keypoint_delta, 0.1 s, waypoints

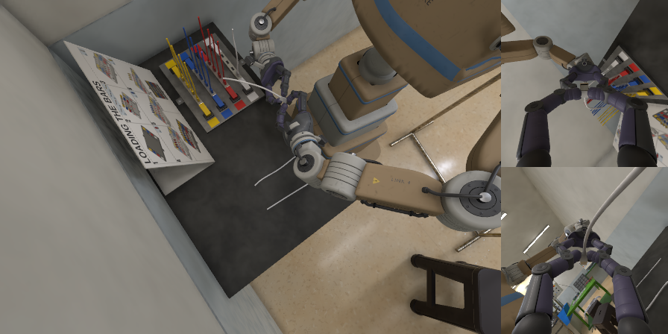R 83 648 359, 17 -40 -90, -46 78 -43, 7, tips 0 -13 145, 0 11 146. L 97 648 347, -16 40 90, -46 78 -43, 8, tips 0 12 130, 0 -12 131. Base. Camera 860, 0 97 25, 100 0 0

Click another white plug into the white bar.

R502501501493504497499493503t500524487i500465478 L500500499497503499501496503t500503500i500498500 B500500499
